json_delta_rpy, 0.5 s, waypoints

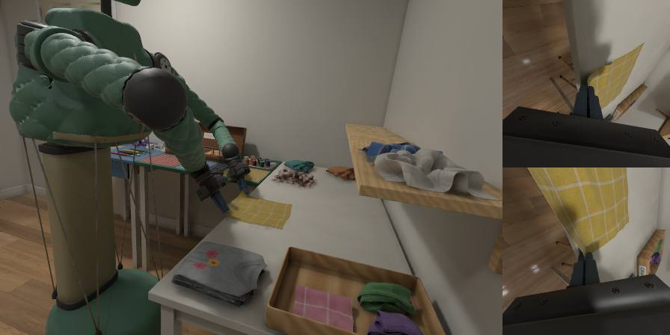R 574 1 805, 67 -7 -74, 73 -7 68, 2. L 575 220 804, 55 -40 -73, 71 -22 66, 2. Base. Camera 931 -849 1213, -29 92 -25, 94 32 8

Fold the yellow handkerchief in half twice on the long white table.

{"right": {"position": {"x": 21.4, "y": 0.6, "z": 31.5}, "rotation": {"roll": 0.4, "pitch": 8.0, "yaw": 0.0}, "grip": 0.00}, "left": {"position": {"x": 19.7, "y": 0.3, "z": 26.0}, "rotation": {"roll": 1.7, "pitch": 8.0, "yaw": 1.2}, "grip": 0.00}}
